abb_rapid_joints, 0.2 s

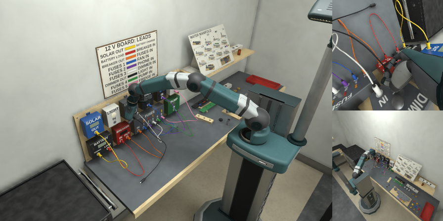R joints 68 59 55 50 -85, 292 -661 1062, -49 -38 -78, 83 7 -56, 2, tips 18 35 106, 19 58 107, 6 46 62. Torso joints 777. Base. Camera 1028 307 1951, -60 -56 -57, -68 73 0
MoveAbsJ [68.0,59.3,54.6,49.6,-84.5], vmax, fine, tool0;
g_MoveTo 1.7;
Set_thumb [17.6,35.1,106.2];
Set_index [19.2,58.0,107.4];
Set_middle [6.5,45.6,62.1];
Set_torso [777.4];
Set_base [0.0,0.0,0.0];

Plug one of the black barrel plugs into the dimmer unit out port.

MoveAbsJ [68.4,60.9,51.8,50.3,-84.4], vmax, fine, tool0;
g_MoveTo 0.0;
Set_thumb [19.3,49.2,98.6];
Set_index [21.3,43.9,98.3];
Set_middle [6.5,45.7,62.0];
Set_base [0.1,0.0,0.0];
